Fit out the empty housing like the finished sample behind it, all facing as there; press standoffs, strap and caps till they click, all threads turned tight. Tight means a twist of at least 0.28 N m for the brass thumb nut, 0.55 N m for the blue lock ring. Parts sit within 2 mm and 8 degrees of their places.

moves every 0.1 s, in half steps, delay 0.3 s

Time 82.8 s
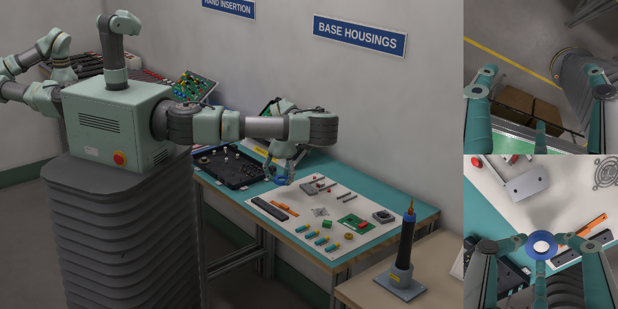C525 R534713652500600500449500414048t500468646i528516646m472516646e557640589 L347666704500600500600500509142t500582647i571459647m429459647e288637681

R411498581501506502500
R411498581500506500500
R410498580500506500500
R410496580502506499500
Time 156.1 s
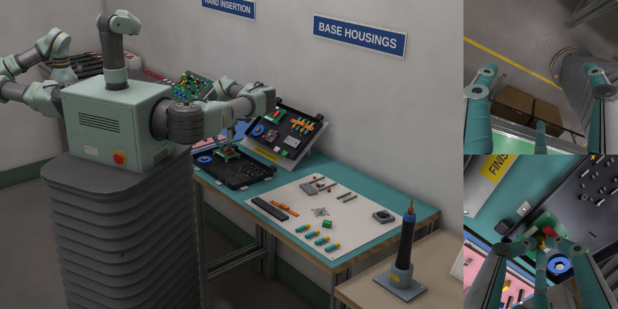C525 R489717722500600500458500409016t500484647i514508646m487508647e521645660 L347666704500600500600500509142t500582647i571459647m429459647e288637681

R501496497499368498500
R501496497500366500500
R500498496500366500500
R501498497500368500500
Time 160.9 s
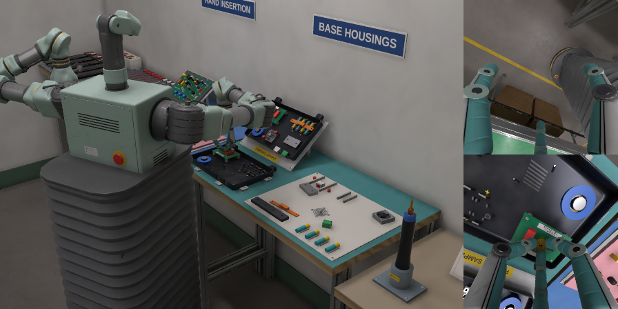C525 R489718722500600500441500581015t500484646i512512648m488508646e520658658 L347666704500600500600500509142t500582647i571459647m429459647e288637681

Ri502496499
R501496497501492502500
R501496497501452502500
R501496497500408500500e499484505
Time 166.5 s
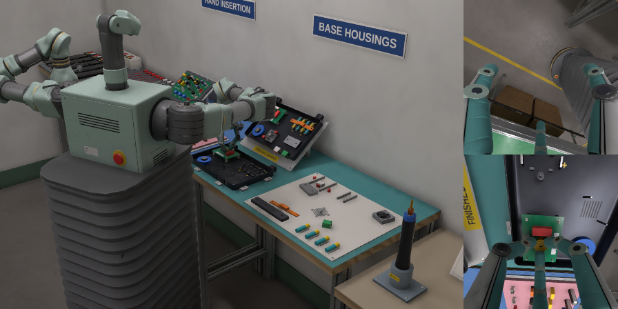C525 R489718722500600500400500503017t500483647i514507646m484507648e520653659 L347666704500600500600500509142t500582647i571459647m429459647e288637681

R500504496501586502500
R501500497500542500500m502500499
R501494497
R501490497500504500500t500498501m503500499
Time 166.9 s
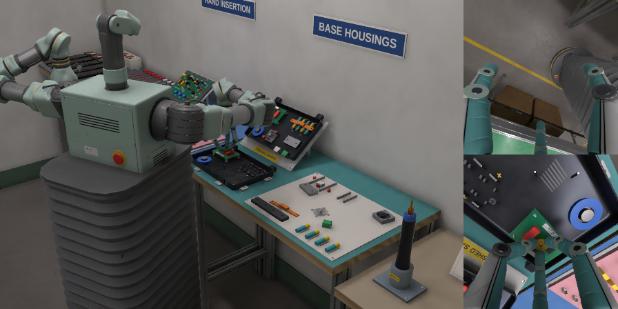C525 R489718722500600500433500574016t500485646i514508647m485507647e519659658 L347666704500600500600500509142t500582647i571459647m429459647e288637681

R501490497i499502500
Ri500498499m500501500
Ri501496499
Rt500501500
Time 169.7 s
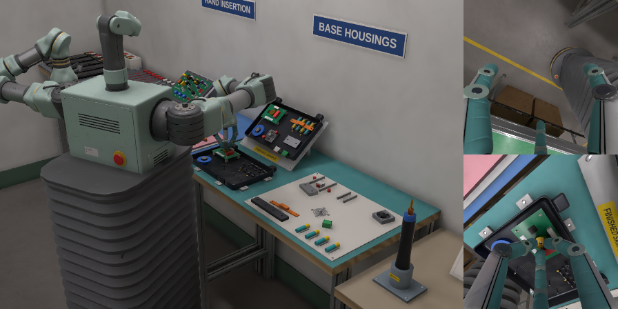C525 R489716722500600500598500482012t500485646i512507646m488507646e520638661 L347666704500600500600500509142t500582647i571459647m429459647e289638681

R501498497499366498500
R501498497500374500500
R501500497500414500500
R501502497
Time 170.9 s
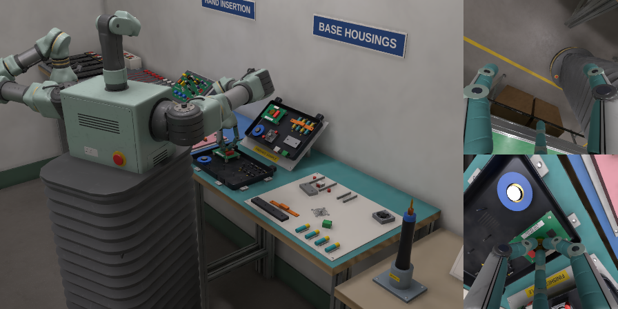C525 R489718723501600501564499577011t500485646i512505645m488506645e518635662 L347666703500600500600500509142t500582647i571459647m429459647e289638681

R500518493498632501500i502505503m497503503e502532496
R499518494498632501500i503505503
R500518493499632503500i503505503m495503503
R500518493499632503500i503505503m495502503
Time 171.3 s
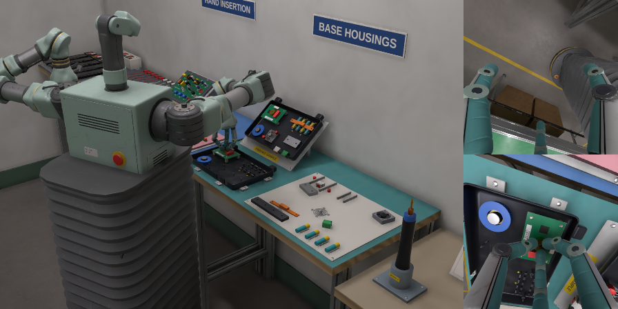C525 R489718723500600501598500518010t500485646i511505645m490506645e519638662 L347666704500600500600500509142t500582647i571459647m429459647e289638681

R500518493499632503500i504505503m494502504
R500518493498632501500i504506503
R499518494498632501500m493501504
R499520494499632503500m492501504
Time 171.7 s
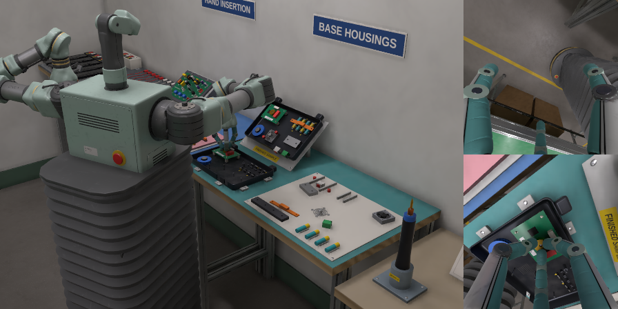C525 R489718723500600501572501431011t500485646i511506646m490508645e520641661 L347666704500600500600500509142t500582647i571459647m429459647e288637681

R499520494499632503500i504506504m491501505
R499520494499632503500m490501505
R499520494498632501500m489501505
R499520494498632501500e497546495
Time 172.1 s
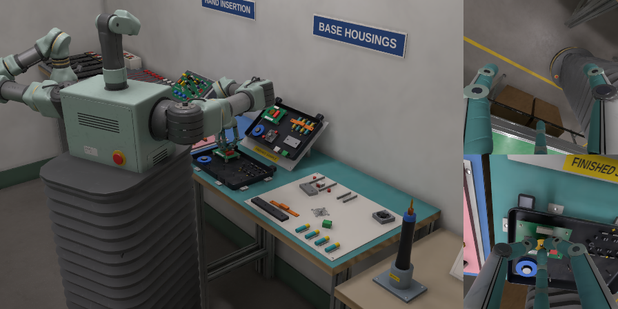C525 R489718723500600501497501400011t500485646i512507646m491508646e520644660 L347666704500600500600500509142t500582647i571459647m429459647e288637681

R497520495499632503500i505506503m488501504e499544494
R497520495501634502500i505506503m487501504e497544495
R498520497500632500500i505506504m487502504
R500520496500632500500
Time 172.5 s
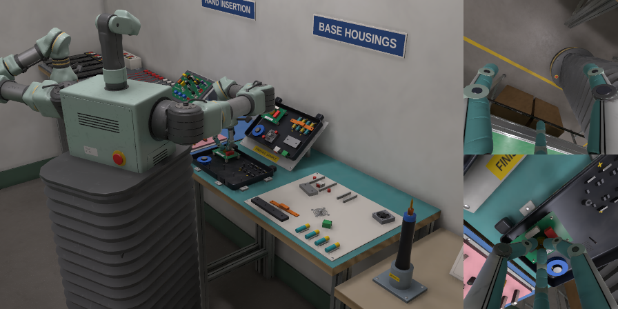C525 R489718722500600500431500428010t500485646i512507646m491507646e520649660 L347666704500600500600500509142t500582647i571459647m429459647e289637681

R500520496500632500500m487504504
R500520496500632500500i506507504m488504504
R501520497500632500500m489505505
R501518497500624500500i507508505m489506505
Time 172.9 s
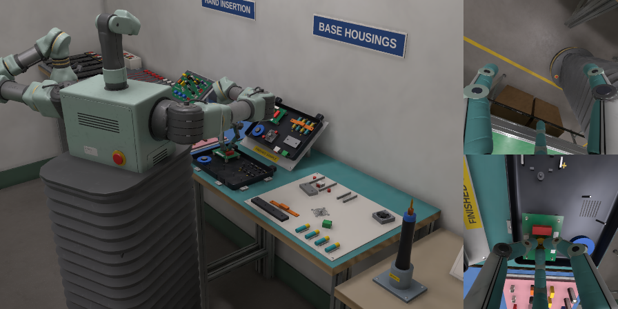C525 R489718722500600500401500514011t500485646i511506646m487505646e520654659 L347666704500600500600500509142t500582647i571459647m429459647e288637681

R502512496500586500500i508508505m496504502
R502502496500542500500i509509506m506499498
R502496496m506498497
R501490495500504500500i509509505m506498497
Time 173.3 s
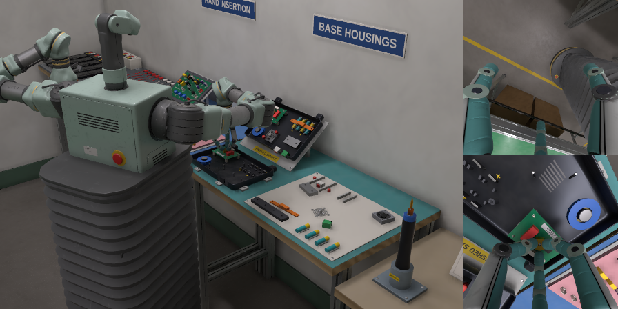C525 R488718722500600500433500574016t500485646i510505645m480510650e519658659 L347666704500600500600500509142t500582647i571459647m429459647e288637681

R500492496i509509504
Ri499499499
Ri495494497
Ri494494496
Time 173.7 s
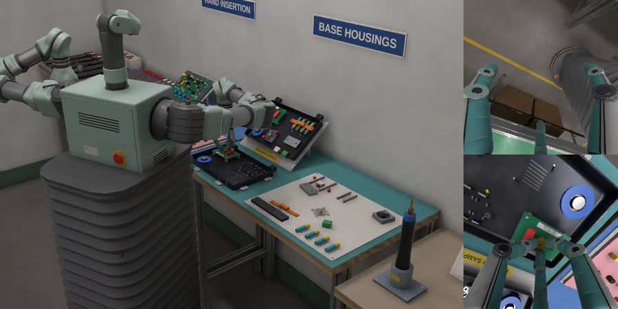C525 R489717722500600500441500581020t500485646i518514650m486508647e520658658 L347666704500600500600500509142t500582647i571459647m429459647e288637681

hold
R501496497500494500500i498498499
R501496497500460500500
R501496497500420500500
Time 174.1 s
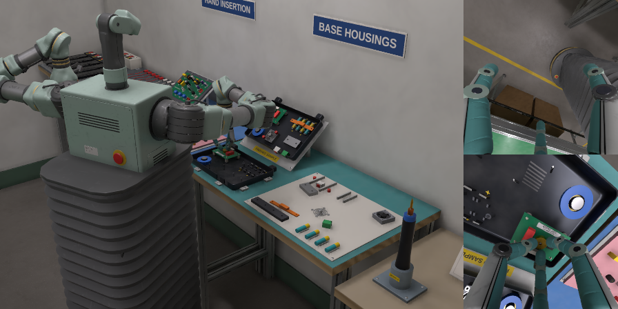C525 R489717722500600500441500581015t500485646i514509647m487508646e520658658 L347666704500600500600500509142t500582647i571459647m429459647e288637681

R501496497500394500500
R502496499500388500500
R501496497500388500500
R501496497502388499500
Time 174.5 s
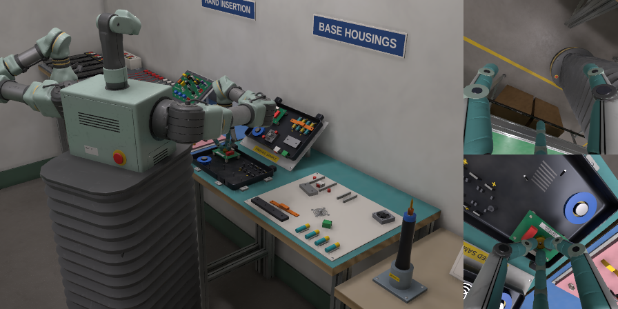C525 R489717722500600500414500550014t500485646i513507647m487508646e520655659 L347666704500600500600500509142t500582647i571459647m429459647e288637681

R501498497502386499500
R501498497500386500500
R501498497499386498500e496486505
R501496497500394500500
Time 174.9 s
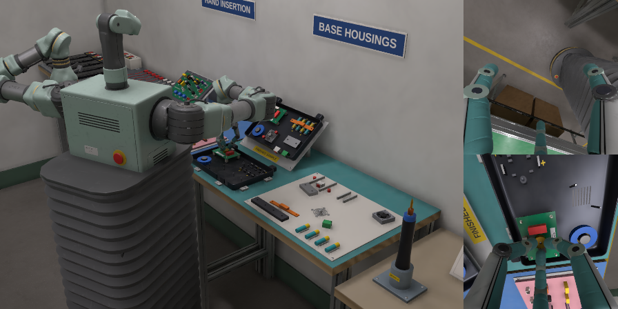C525 R489716722500600500401500489014t500485646i513507647m487508646e521650659 L347666704500600500600500509142t500582647i571459647m429459647e288637681

R500500496500428500500
R501502497500466500500
R501508497
R501514497500502500500
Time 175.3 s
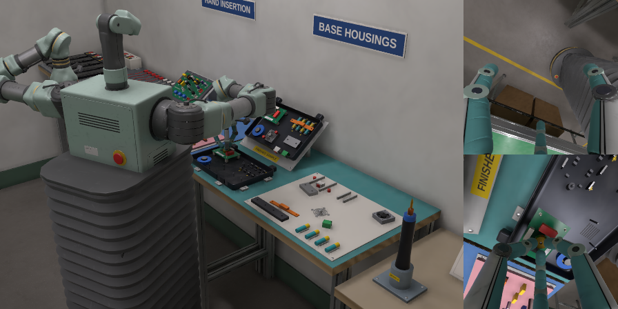C525 R489717722500600500434500425014t500485646i513507647m487508646e521647660 L347666704500600500600500509142t500582647i571459647m429459647e288637681

R501516497500512500500
R501514497500528500500
R501516497500566500500
R501514497501602502500
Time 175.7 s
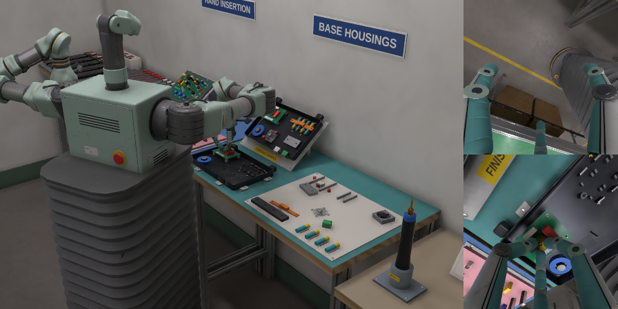C525 R489718722500600500437500423014t500485646i512507646m487508646e520648660 L347666704500600500600500509142t500582647i571459647m429459647e288637681

R501514497501628502500
R502514499500634500500t500504498i495499498m504497498
R502514499500636500500t500508497i490496496m509494496
R502514499500636500500t500510496i487495494m512492494
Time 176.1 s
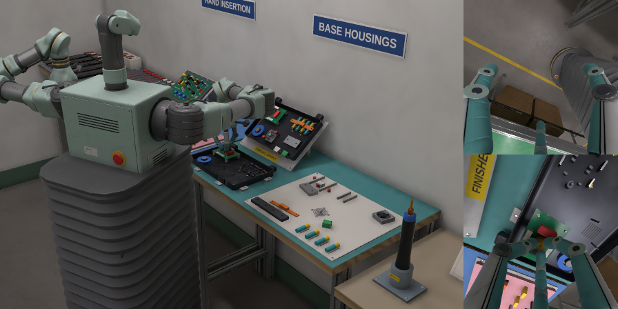C525 R489718722500600500409500459013t500485646i513506646m487508646e520651659 L347666704500600500600500509142t500582647i571459647m429459647e289637681

R502514496500638500500t500510495i484495492m513491492
R502512496500630500500t500509496i485496493
R502506496500590500500t500508496i486497494m510492493
R501498495t500507496i487497494m509492494
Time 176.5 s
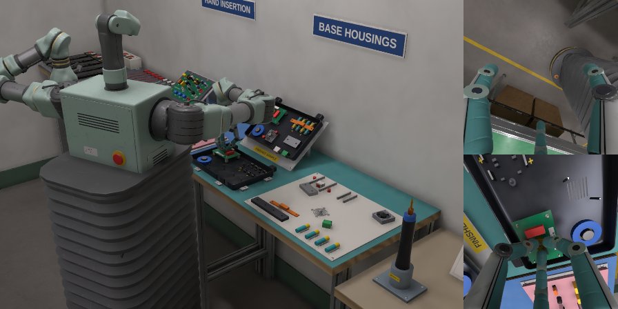C525 R489718723500600500414500552011t500488646i514504645m489509646e519656659 L347666704500600500600500509142t500582647i571459647m429459647e289637681

R500490496t500506497i487498495m508491495
R500484496i487499495m507491495
hold
Rt500506497i490498495
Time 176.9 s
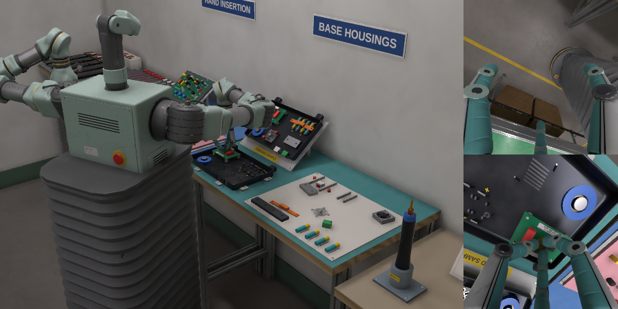C525 R489718722500600500440500580012t500488645i514503646m490510646e519658658 L347666704500600500600500509142t500582647i571459647m429459647e289637681

Rt500505498i491498496m506493496
Ri492499497m506494496
R501494497500502500500t500504498i493499497m505494497
Rt500495502i505504503m495502503
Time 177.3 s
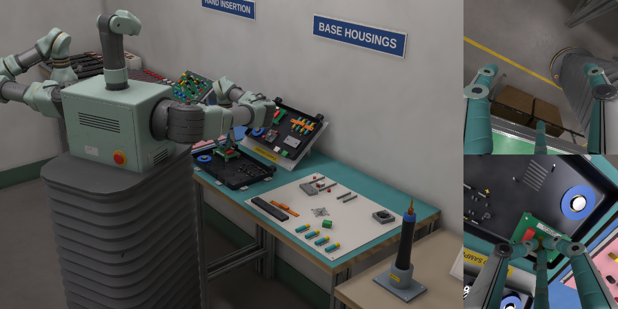C525 R489717722500600500440500580011t500487646i513504646m489509646e520657658 L347666704500600500600500509142t500582647i571459647m429459647e288637681

R501498497500494500500t500491502i509506503m491505503
R502498496499458503500t500488502i512507503m489507503
R502496496499416505500
R503496498497388507500
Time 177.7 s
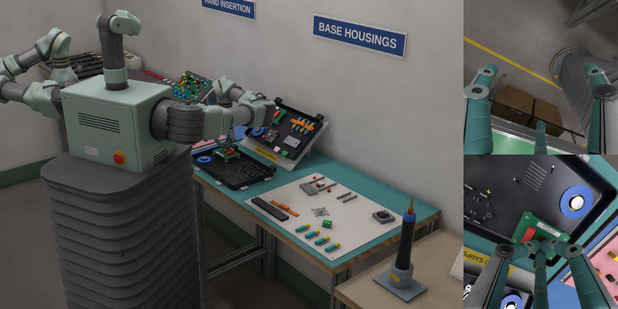C525 R489716722500600500441500581006t500488645i509505645m491505645e520657658 L347666704500600500600500509142t500582647i571459647m429459647e288637681

R502498499496380505500m498501500e490482511
R500498500496380505500
R499498498495380503500
R499496498492380502500
